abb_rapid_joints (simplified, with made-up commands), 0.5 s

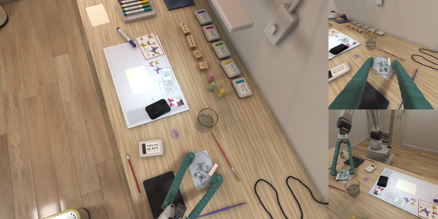R joints -1 18 126 113 26 45, 935 176 31, 66 41 -63, 52 -85 0, 104. Torso joints 151. Camera 702 128 899, 19 35 -92, 94 -34 6
MoveAbsJ [-0.9,17.6,125.9,112.7,25.5,44.9], v10, fine, tool0;
g_MoveTo 103.7;
Set_torso [151.3];

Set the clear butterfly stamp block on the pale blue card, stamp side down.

MoveAbsJ [0.3,13.7,125.6,102.9,25.0,54.7], v100, fine, tool0;
g_MoveTo 134.6;
